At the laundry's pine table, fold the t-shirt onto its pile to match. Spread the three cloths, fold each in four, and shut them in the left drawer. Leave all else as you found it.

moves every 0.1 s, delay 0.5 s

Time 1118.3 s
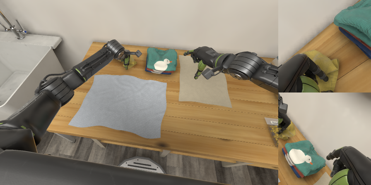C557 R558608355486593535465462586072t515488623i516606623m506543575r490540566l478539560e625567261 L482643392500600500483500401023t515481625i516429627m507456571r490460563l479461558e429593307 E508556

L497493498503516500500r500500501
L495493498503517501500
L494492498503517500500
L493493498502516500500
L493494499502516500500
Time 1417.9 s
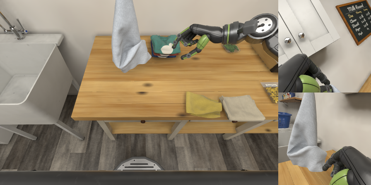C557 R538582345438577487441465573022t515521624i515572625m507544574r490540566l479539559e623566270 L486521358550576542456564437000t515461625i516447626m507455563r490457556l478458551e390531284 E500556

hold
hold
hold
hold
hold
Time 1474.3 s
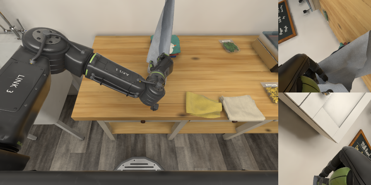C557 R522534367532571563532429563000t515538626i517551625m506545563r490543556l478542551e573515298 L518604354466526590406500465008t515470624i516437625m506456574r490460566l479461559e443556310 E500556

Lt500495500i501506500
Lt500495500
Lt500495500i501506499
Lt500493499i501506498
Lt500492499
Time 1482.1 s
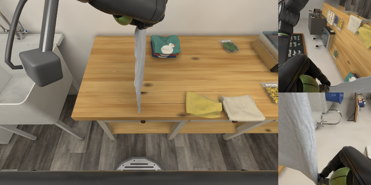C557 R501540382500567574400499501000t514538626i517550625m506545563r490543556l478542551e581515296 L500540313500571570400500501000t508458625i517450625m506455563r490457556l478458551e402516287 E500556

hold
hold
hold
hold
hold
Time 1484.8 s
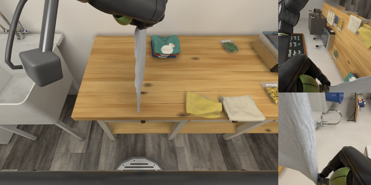C557 R501540382500567574400499501000t514538626i517550625m506545563r490543556l478542551e581515296 L500540313500571570400500501000t508458625i517450625m506455563r490457556l478458551e402516286 E500556

Lt508480493
hold
R500502498
hold
hold
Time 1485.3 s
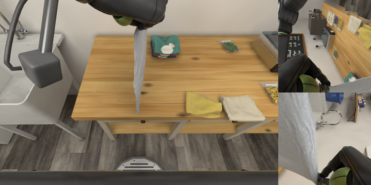C557 R501540380500567574400499501000t514538626i517550625m506545563r490543556l478542551e582513294 L500540313501571570400500501000t509458625i517450625m506455563r490457556l478458551e402516287 E500556

hold
hold
hold
hold
R505501497 L505501497
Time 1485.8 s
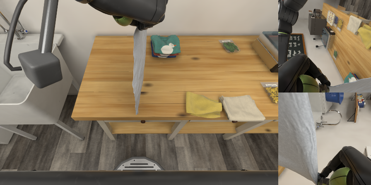C557 R501540380500567574400499501000t514538626i517550625m506545563r490543556l478542551e582513294 L500540313501571570400500501000t509458625i517450625m506455563r490457556l478458551e402516286 E500556

R510501496 L510501495
R518501495499500500500 L517501494
R523502494498500500500 L523501493
R527503493 L527501492
R529502493498500499500 L528501492
R529502493e513509498 L529502493
R527502494498500500500 L527502493
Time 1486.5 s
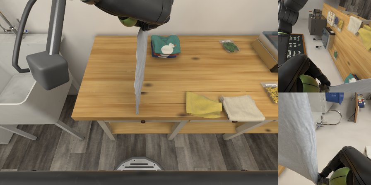C557 R505540379500567574400499500000t514538626i517550625m506545563r490543556l478542551e585514293 L504540312501571570400500501000t509458625i517450625m506455563r490457556l478458551e406515288 E500556

R526502494498500500500 L526502494
R526505495498501499500 L525503495e524499507
R525508496498501497500 L525508495500500497500e521503508
R524513497499500495500 L524513496500500495500
R519518497499500493500 L519517497500500494500
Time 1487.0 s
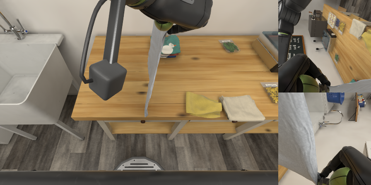C557 R517541377500569573400499500000t514538626i517550625m506545563r490543556l478542551e593516290 L517540309500571570400500501000t509458625i517450625m506455563r490457556l478458551e417510292 E500556

R512522498499500493500 L512521497499500494500
R500520498498500494500 L500521497498501495500
R488518498498500495500e485500512 L488518498497501496500
R478517497498501496500 L478516498496501496500
R472516497498501496500 L472516497495500496500
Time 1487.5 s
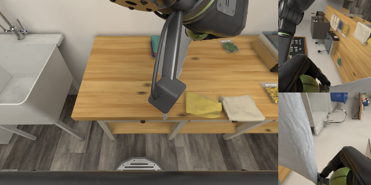C557 R530544376503570571400504501000t514538626i517550625m506545563r490543556l478542551e601520286 L530544308503571570400504501000t509458625i517450625m506455563r490457556l478458551e430508295 E500556

R469515497498500496500 L470516497495500496500
R469516498498500496500 L469516497496501497500e460524495
R472515498 L471515497496501498500
R474514498499500498500 L474514497496500499500
R476514498e473503515 L476513498495500499500
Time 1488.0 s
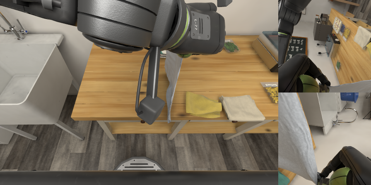C557 R526554375510572569401512501000t514538626i517550625m506545563r490543556l478542551e599519287 L526553308510574566401513501000t509459625i517450625m506455563r490457556l478458551e426516298 E500556

R476514498499500499500 L476513498496501499500
R476512498 L476513498496501499500
R475513498499500499500 L476513498496501500500
R476513499 L476513499496501500500
R476513499t503522492 L476513499496501499500
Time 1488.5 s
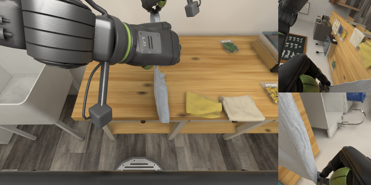C557 R512562375514574566402518501000t514538626i517550625m506545563r490543556l478542551e588518294 L511561307514579560402518501000t509459625i517450625m506455563r490457556l478458551e408526295 E500556

R476513498500500499500 L476513498496500499500
R476513498e471509511 L476512498496500500500
R476513498499500499500e471510510 L476512498496501500500
R476513499 L477513498496501499500
R477514498 L477514499496501500500
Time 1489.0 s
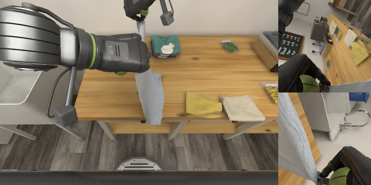C557 R499568375515575565402519501000t514538626i517550625m506545563r490543556l478542551e577517298 L498568307517583553402519501000t509459625i517451625m506455563r490457556l478458551e392535287 E500556

R478514498 L477514499497501500500
R478514498 L478514499497500500500
R477514498 L478514498497500501500
R477515498 L477514498497501501500
R478514498 L477514499497501500500
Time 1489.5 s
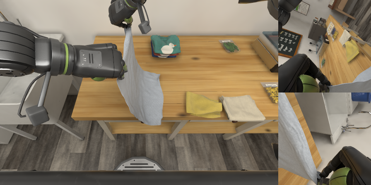C557 R485576375516575564402521500000t514538626i517550625m506545563r490543556l478542551e564519302 L485575307519586547402521501000t508459625i517451625m506455563r490457556l478458551e379543273 E500556

R479515498e476525507 L478514499497500500500
R479514498e478529507 L479514498497500501500
R479515498e477533507 L478514499497501501500
R480515498e476532505 L478514499497501500500
R482514497e479531503 L481513498497501500500
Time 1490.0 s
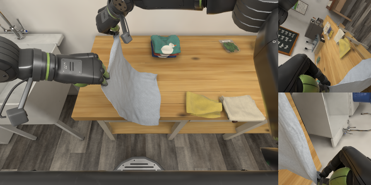C557 R471584375516575564402521500000t514538626i517550625m506545563r490543556l478542551e550525305 L471583307520589541402521501000t508459625i517451625m506455563r490457556l478458551e370550255 E500556

R484511497e479529502 L484511498497500501500
R490507498e484525501 L489508498498500501500
R495505498e486519501 L493506499
Re492513500
R501500497
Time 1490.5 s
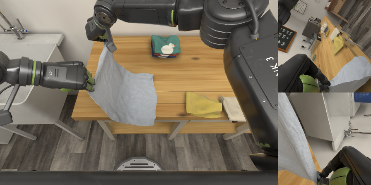C557 R460591375516575564402521500000t514538626i517550625m506545563r490543556l478542551e542534307 L460590307520591536402521501000t508459625i517451625m506455563r490457556l478458551e367552245 E500556

hold
R502500498
hold
L501499498
hold
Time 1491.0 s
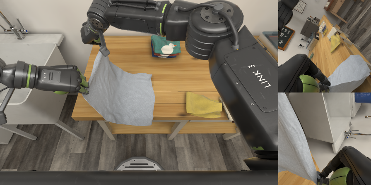C557 R456594375516575564402521500000t514538626i517550625m506545563r490543556l478542551e537541307 L455594307520592534402521501000t508459625i517451625m506455563r490457556l478458551e367553240 E500556

L502499498
hold
hold
B501502500
B507511500
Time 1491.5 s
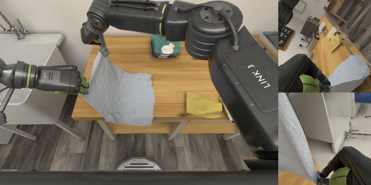C557 R455595375516575564402521500000t514538626i517550625m506545563r490543556l478542551e537541307 L455594307520592534402521501000t508459625i517451625m506455563r490457556l478458551e367553240 E500556

B516524500
B522534500
B523536500
B520531500
B512518500
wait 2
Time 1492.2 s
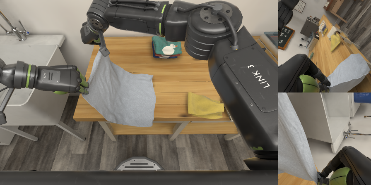C557 R455594375516575564402520501000t514538626i517550625m506545563r490543556l478542551e534542309 L454593308519592535402520501000t508459625i517451625m506455563r490457556l478458551e364553241 E500556

hold
hold
R494502502
hold
hold
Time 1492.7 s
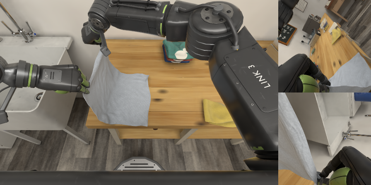C557 R457594376517575564402521500000t514538626i517550625m506545563r490543556l478542551e541542310 L456594309520592534402522501000t508459625i517451625m506455563r490457556l478458551e370553243 E500556

hold
R504498500
hold
R500500498 L500499499
R503500497500500501500 L502501498500500501500
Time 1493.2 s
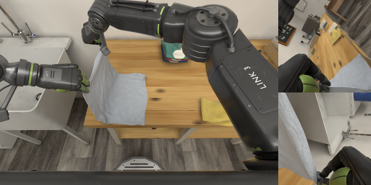C557 R455595377516575564402521500000t514538626i517550625m506545563r490543556l478542551e536543310 L455594310520592534402521501000t508459625i517451625m506455563r490457556l478458551e368553244 E500556

R507501497500500502500 L506502497499500502500
R512503497499500504500e516511505 L512503496498500503500
R516507496498501505500e522517506 L516506495498501505500
R519509496498501506500e526521506 L518509494498501507500
R521510495498501507500 L520510493497501508500
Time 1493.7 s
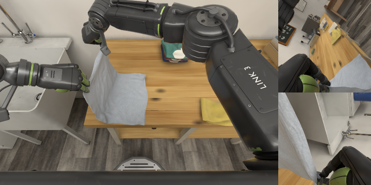C557 R455595377516575564402521500000t514538626i517550625m506545563r490543556l478542551e536543310 L455594310520592534402521501000t508459625i517451625m506455563r490457556l478458551e367553245 E500556

R522510495498501508500 L521511493497501508500
R522511496498501508500 L522512494497501508500
R522512497498500508500 L522512495497501507500
R522512497498500507500 L521512496497501507500
R522512497498500506500 L520512496497500506500
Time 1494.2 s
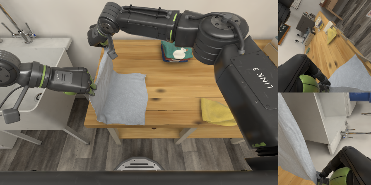C557 R461598376511578562401514501000t514538626i517550625m506545563r490543556l478542551e546548312 L460598309513594531401514501000t508459625i517451625m506455563r490457556l478458551e369553252 E500556

R522511498497500506500 L521512496498500505500
R521512498497500505500 L521512496498500505500
R521512498498500505500 L521512497498500505500
R521512498498500505500 L520512497498500505500e521502527
R522513498497500505500 L521513497498500504500e523502526
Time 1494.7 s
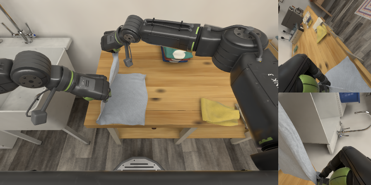C557 R471605374501581559400500502000t514538626i517550625m506545563r490543556l478542551e562555313 L470605306501597526400500502000t508458625i517451625m506455563r490457556l478458551e375554270 E500556

R521513498497500505500 L520514497497500505500
R519514498497500505500 L519514496497500505500
R518514498497500505500e515510493 L518514498498500504500
R518515498497500505500 L517514498498500504500
R517515498497499505500 L517515498498500504500
